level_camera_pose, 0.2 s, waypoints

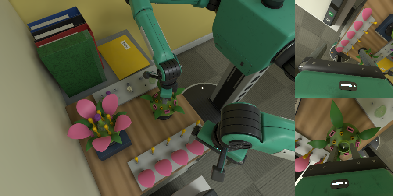R 77 772 443, 0 100 1, 13 -1 99, 41. L 179 558 138, 0 100 1, -82 0 58, 110. Base. Camera 1716, -1 87 50, 100 1 0
R519693361500600501513499599041 L545640284500600501418500558110 B500500500

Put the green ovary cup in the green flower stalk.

R519699361500600501513499599031 L545639284 B501500500
